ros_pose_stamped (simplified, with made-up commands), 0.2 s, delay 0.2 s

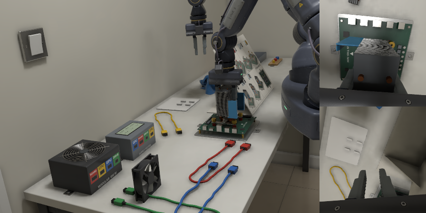R 476 -328 241, 0 0 -100, -99 -14 0, 24. L 365 -45 99, 0 0 -100, 96 -29 0, 44. Base. Camera 321 1186 500, 22 -93 -31, -98 -20 -10
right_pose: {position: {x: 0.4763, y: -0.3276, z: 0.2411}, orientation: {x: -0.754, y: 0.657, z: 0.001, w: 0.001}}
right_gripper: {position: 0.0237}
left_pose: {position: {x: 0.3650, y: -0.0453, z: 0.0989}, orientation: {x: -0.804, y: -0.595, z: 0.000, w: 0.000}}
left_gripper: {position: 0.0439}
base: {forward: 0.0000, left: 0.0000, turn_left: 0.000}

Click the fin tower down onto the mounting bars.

right_pose: {position: {x: 0.4778, y: -0.3282, z: 0.2408}, orientation: {x: -0.754, y: 0.657, z: 0.002, w: 0.001}}
left_pose: {position: {x: 0.3654, y: -0.0451, z: 0.0971}, orientation: {x: -0.803, y: -0.596, z: 0.000, w: 0.001}}
left_gripper: {position: 0.0338}
